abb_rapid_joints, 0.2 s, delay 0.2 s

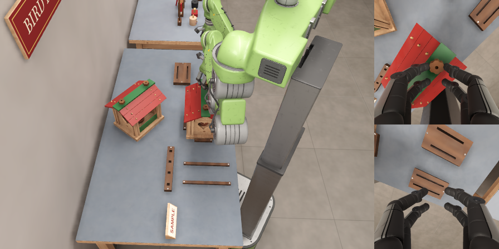R joints 30 9 31 74 115 153 119, 476 -426 200, 0 0 -100, 84 -55 0, 32, tips 18 -24 146, 18 24 146, -18 24 147, -18 -24 146. L joints -54 -25 88 42 50 -135 172, 315 -128 231, 0 0 -100, -38 -92 0, 25, tips 18 20 147, 18 -21 147, -18 -20 146, -18 19 147. Torso joints 843. Base. Camera -149 843 1254, 32 -54 -78, -85 -52 1
T_ROB_R: MoveAbsJ [29.9,9.1,31.3,74.3,115.5,152.9,119.1], vmax, fine, tool0;
T_ROB_R: g_MoveTo 32.2;
T_ROB_R: Set_thumb [18.2,-24.1,146.4];
T_ROB_R: Set_index [18.4,24.0,146.2];
T_ROB_R: Set_middle [-18.4,23.7,146.5];
T_ROB_R: Set_ring [-18.4,-23.9,146.3];
T_ROB_L: MoveAbsJ [-54.2,-24.8,88.4,42.4,50.1,-134.7,171.9], vmax, fine, tool0;
T_ROB_L: g_MoveTo 24.6;
T_ROB_L: Set_thumb [18.2,19.8,146.8];
T_ROB_L: Set_index [18.4,-20.9,146.6];
T_ROB_L: Set_middle [-18.4,-19.9,146.1];
T_ROB_L: Set_ring [-18.4,19.0,146.5];
Set_torso [842.6];
Set_base [0.0,0.0,0.0];

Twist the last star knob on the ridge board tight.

T_ROB_R: g_MoveTo 32.4;
T_ROB_R: Set_thumb [18.3,-24.1,146.5];
T_ROB_R: Set_index [18.4,23.9,146.2];
T_ROB_R: Set_middle [-18.4,23.8,146.5];
T_ROB_R: Set_ring [-18.4,-23.5,146.0];
T_ROB_L: MoveAbsJ [-53.8,-24.7,87.3,43.9,50.8,-135.7,162.6], vmax, fine, tool0;
T_ROB_L: g_MoveTo 7.3;
T_ROB_L: Set_thumb [18.0,8.5,142.9];
T_ROB_L: Set_index [18.4,-6.4,142.0];
T_ROB_L: Set_middle [-18.4,-5.6,141.4];
T_ROB_L: Set_ring [-18.4,3.2,141.6];
Set_base [-0.1,0.0,0.0];
